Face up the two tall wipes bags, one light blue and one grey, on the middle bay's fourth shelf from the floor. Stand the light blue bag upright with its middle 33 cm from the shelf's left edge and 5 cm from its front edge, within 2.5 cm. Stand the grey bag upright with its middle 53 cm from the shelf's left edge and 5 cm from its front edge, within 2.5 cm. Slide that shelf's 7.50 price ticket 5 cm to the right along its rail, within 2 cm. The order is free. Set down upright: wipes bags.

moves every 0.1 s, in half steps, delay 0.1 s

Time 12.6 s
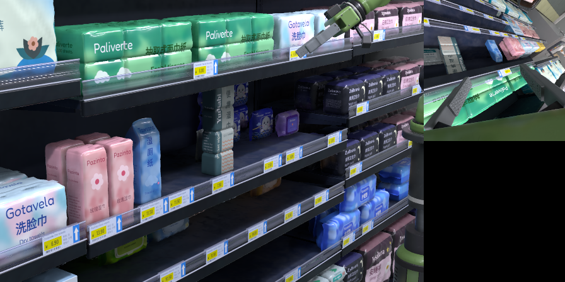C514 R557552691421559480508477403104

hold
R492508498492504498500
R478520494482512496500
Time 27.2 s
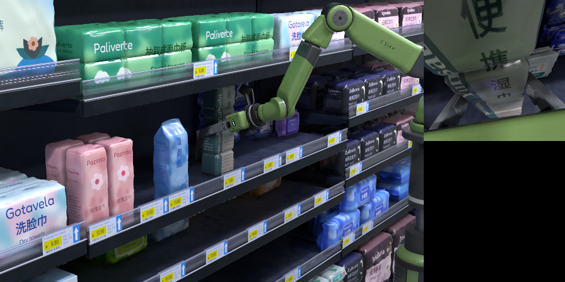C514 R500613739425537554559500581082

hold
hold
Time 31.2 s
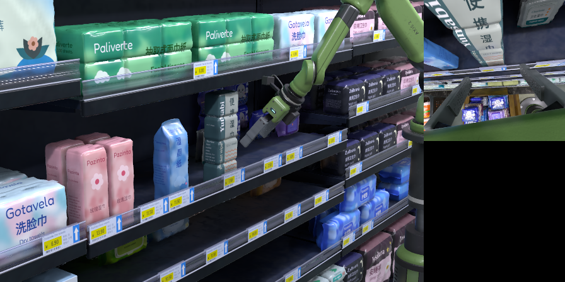C514 R529610698445578530547499588104

R516500494496498494500
R508500497497500496500
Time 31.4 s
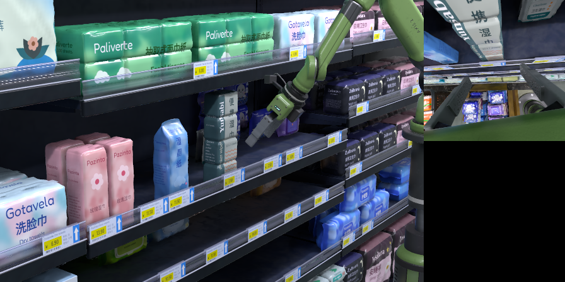C514 R531609697447580527546500589104

hold
hold
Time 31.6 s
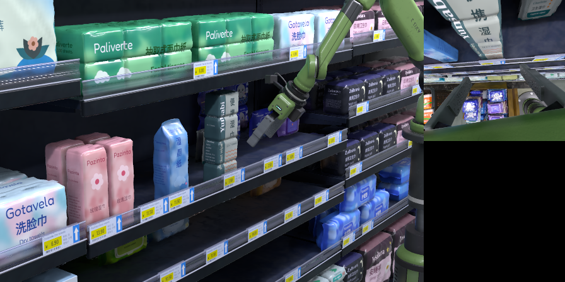C514 R532609697448581527546500589104

hold
hold
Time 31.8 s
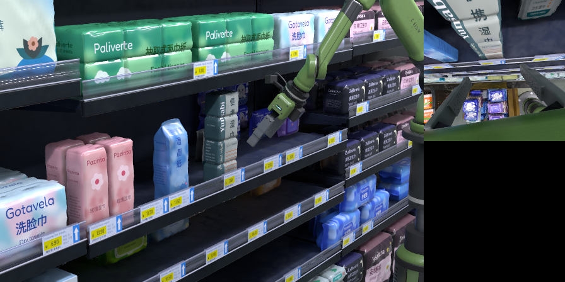C514 R532609697448581527546500589104

hold
hold
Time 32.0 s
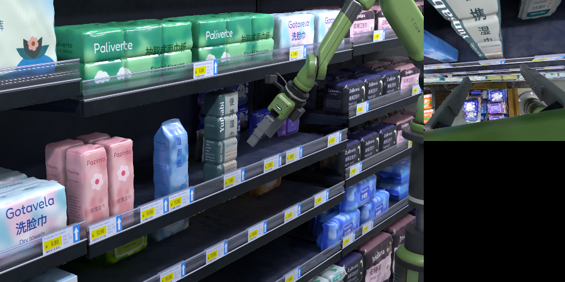C514 R532609697448581527546500589104

hold
hold
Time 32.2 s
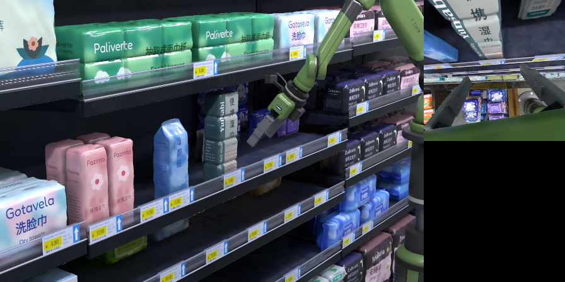C514 R532609697448581527546500589104

hold
hold
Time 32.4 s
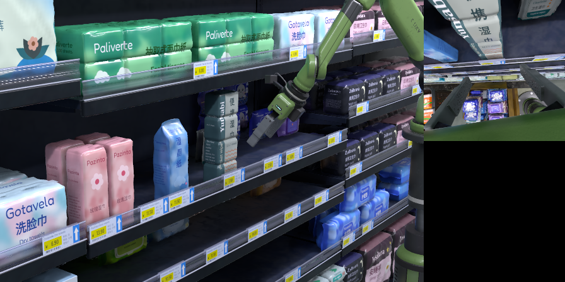C514 R532609697448581527546500589104

hold
hold
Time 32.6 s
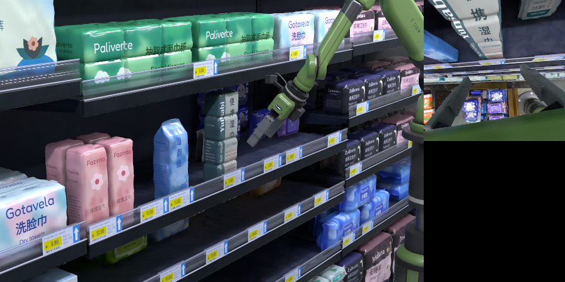C514 R532609697448581527546500589104

hold
